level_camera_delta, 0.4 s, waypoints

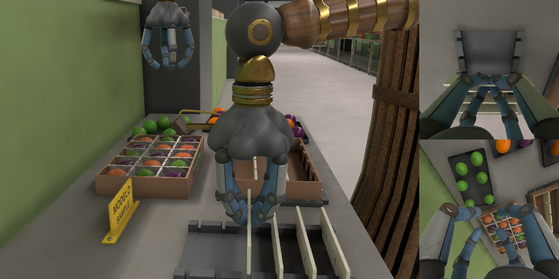R -127 115 1227, 0 100 0, 28 0 -96, 56, tips 0 -38 179, 38 0 179, 0 38 179, -38 0 179. L 62 292 569, 0 100 0, -64 0 77, 6, tips 0 13 178, 12 1 178, -1 -13 177, -13 -1 178. Camera 1195, 0 28 96, 100 0 0

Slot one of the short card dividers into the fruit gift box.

R500500500500500500500t500500500i500500500m500500500r500500500 L500484501500500500494t500488492i480497487m503518488r520504487
